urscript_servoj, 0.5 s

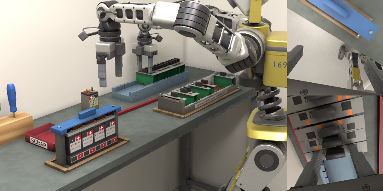R joints 95 40 -102 69 -83 84 -44, 553 -283 107, 0 0 -100, -95 32 0, 50. L joints -26 124 30 94 120 -87 20, 419 381 265, 0 0 -100, 0 -100 0, 110. Torso joints 423. Base. Camera -183 1695 687, 33 -89 -32, -94 -35 -1
servoj([1.6603, 0.6991, -1.7723, 1.1963, -1.4533, 1.4625, -0.7611]) # right
rq_move(140) # right
servoj([-0.4525, 2.1637, 0.5232, 1.6467, 2.0955, -1.5263, 0.3493]) # left
rq_move(0) # left
set_torso([0.423])
set_base([0.000, 0.000, 0.0000])

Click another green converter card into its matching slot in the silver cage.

servoj([1.6673, 0.6999, -1.7700, 1.1974, -1.4513, 1.4703, -0.7609]) # right
rq_move(252) # right
